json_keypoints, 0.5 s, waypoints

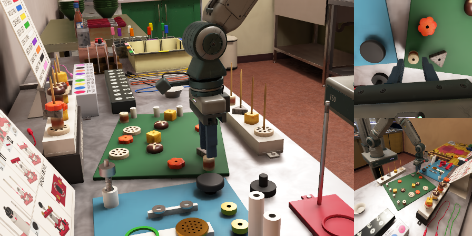R 567 197 60, -1 0 -100, 12 -99 0, 37. Base. Camera 690 975 422, -7 -93 -35, -99 10 -5
{"arm": {"points": [567.9, 196.7, 180.0, 563.3, 225.5, 60.1, 570.0, 168.8, 59.8]}, "base": [0.0, 0.0, 0.000]}

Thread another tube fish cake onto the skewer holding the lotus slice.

{"arm": {"points": [567.3, 196.4, 168.8, 563.5, 223.0, 48.7, 569.9, 169.3, 48.8]}}
